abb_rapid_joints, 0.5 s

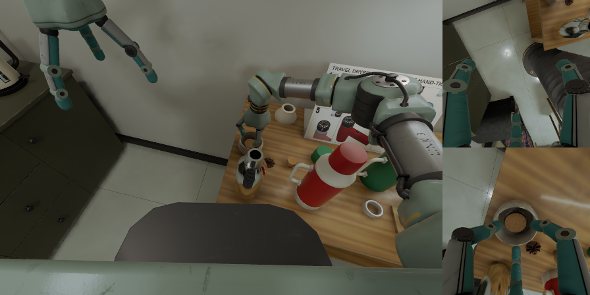R joints 82 20 -105 75 -118 84 -38, 565 -112 70, 1 -1 -100, -34 -94 0, 56, tips 0 -36 146, 32 18 147, -31 18 147. L joints 120 45 -86 111 -110 134 -69, 397 217 450, 0 0 -100, 0 -100 0, 142, tips 0 82 147, 71 -41 147, -71 -41 147. Torso joints 412. Base. Camera 99 2 656, 57 1 -82, 2 -100 0
T_ROB_R: MoveAbsJ [82.2,19.8,-105.2,74.8,-117.6,84.1,-37.9], vmax, fine, tool0;
T_ROB_R: g_MoveTo 56.3;
T_ROB_R: Set_thumb [0.0,-36.0,146.2];
T_ROB_R: Set_index [31.6,18.3,147.1];
T_ROB_R: Set_middle [-31.2,17.9,146.8];
T_ROB_L: MoveAbsJ [120.4,45.4,-85.7,110.8,-109.5,133.8,-69.0], vmax, fine, tool0;
T_ROB_L: g_MoveTo 142.1;
T_ROB_L: Set_thumb [0.0,82.0,146.6];
T_ROB_L: Set_index [71.1,-41.0,146.5];
T_ROB_L: Set_middle [-71.1,-41.0,146.5];
Set_torso [411.9];
Set_base [0.0,0.0,0.0];

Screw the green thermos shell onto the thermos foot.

T_ROB_R: MoveAbsJ [86.8,27.0,-105.4,83.4,-116.5,86.2,-40.5], vmax, fine, tool0;
T_ROB_R: g_MoveTo 108.0;
T_ROB_R: Set_thumb [0.0,-63.4,146.4];
T_ROB_R: Set_index [55.2,31.9,146.7];
T_ROB_R: Set_middle [-55.5,31.6,146.5];
T_ROB_L: MoveAbsJ [120.4,45.4,-85.6,110.8,-109.5,133.8,-68.9], vmax, fine, tool0;
